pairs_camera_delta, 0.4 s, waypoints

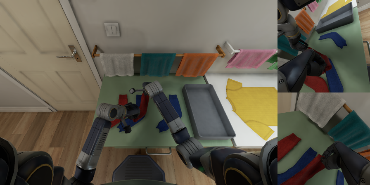R 45 13 765, 0 57 82, -9 -82 57, 0, tips 17 49 120, 16 61 126, 4 54 124, -13 52 122, -28 54 110. L -28 149 669, 1 57 82, -79 51 -35, 0, tips 13 -53 119, 18 -58 126, 3 -55 124, -12 -51 122, -28 -53 110. Base. Head 0 55. Camera 1559, 0 -57 -82

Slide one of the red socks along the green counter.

R: position x=-124 y=+12 z=+17 thumb thumb_x=+2 thumb_y=+23 thumb_z=-14 index index_x=+4 index_y=-23 index_z=-9 middle middle_x=+0 middle_y=-5 middle_z=-2 ring ring_x=+0 ring_y=+0 ring_z=+0 little little_x=+0 little_y=+0 little_z=+0 | L: position x=-125 y=+11 z=+17 rotation rx=+0.0 ry=-0.3 rz=+0.2 thumb thumb_x=+6 thumb_y=-20 thumb_z=-13 index index_x=+2 index_y=+21 index_z=-9 middle middle_x=+1 middle_y=+8 middle_z=-4 ring ring_x=+0 ring_y=-1 ring_z=+0 little little_x=+0 little_y=+0 little_z=+0 | base forward=+0 left=+0 turn_left=+0.0
